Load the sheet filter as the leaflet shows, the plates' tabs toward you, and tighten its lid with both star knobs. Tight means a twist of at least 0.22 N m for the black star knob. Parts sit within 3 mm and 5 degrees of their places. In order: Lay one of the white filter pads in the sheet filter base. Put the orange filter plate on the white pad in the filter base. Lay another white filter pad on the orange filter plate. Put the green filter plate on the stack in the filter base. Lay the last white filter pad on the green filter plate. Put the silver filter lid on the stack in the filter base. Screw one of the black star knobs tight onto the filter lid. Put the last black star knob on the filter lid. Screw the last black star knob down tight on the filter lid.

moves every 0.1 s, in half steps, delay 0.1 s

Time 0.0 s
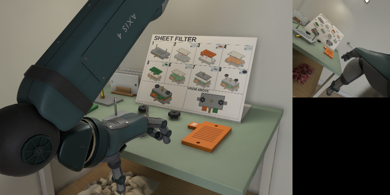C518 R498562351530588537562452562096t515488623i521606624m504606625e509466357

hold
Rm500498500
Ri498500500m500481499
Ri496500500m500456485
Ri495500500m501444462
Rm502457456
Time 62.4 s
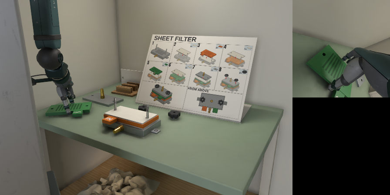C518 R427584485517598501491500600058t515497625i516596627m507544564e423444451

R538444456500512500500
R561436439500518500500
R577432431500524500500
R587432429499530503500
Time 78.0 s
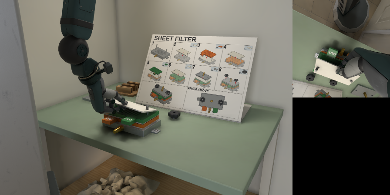C518 R481569442571540558460591485000t515541624i516555625m507545563e463434430

Rt502509497i502490496
R500498500t501503499i501497499
Rt500499500i500501500
Rt500497500i499503500
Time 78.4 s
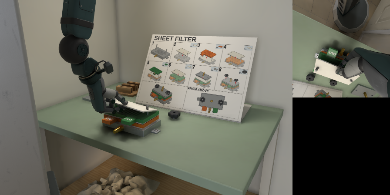C518 R482568442571540558460591485000t515540624i517555625m507545563e463434429

R491502494500498500500t500495500i499505500
R480500484t500492500i499507500m500498503
R471494478m500499504
R469480475500498500500t500496500i499503500m500499508
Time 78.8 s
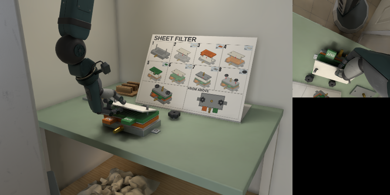C518 R479568440570540559460591485003t515534624i516561625m507544565e463434430

R474452479
R483428485i500499500m500500503
R491428494m500500502
R496446498m499500502
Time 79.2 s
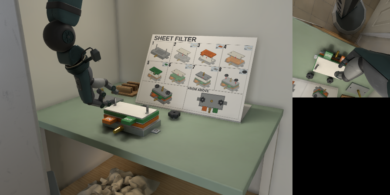C518 R474558436570541559460591485006t515532624i515563625m507543571e460426428

R500470500
Rm500500502
hold
hold
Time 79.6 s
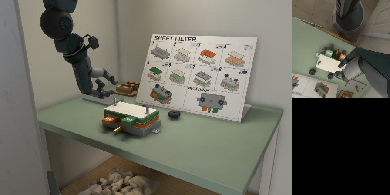C518 R474552436569541559460591485006t515532624i515562625m506543573e457417424

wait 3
Rt500498501i500502501m499500502
Rt500489502i500513502m499500509
Rt500474502i503528502m498514534
Rt500466500i506533500m498544548
Rt500468497i505528497m499558539
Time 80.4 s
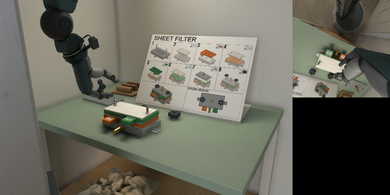C518 R474552436570540559460591485023t515521626i516575628m506543586e457418424

Rt500478496i506518496m502545518
Rm502525502
Rm502512500
hold
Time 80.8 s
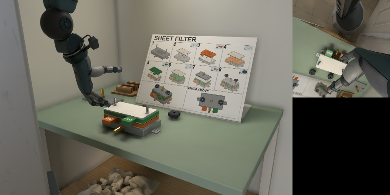C518 R474552436570540559460591485096t515489623i523601626m506599625e457418424

B498500502
B488500511
B473499525
B457499540
